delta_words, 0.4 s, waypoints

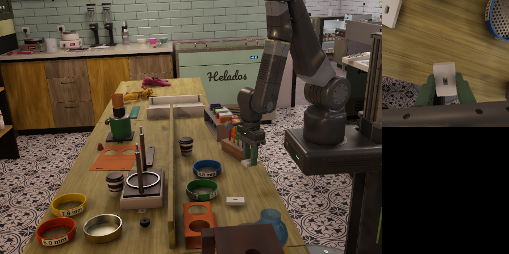R 187 569 1209, 0 100 0, -43 0 90, 33. Base. Camera 657, -1 34 94, 100 4 0

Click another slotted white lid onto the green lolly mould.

R left 4 up 80 away 42 cw 2 close 10 B500500500
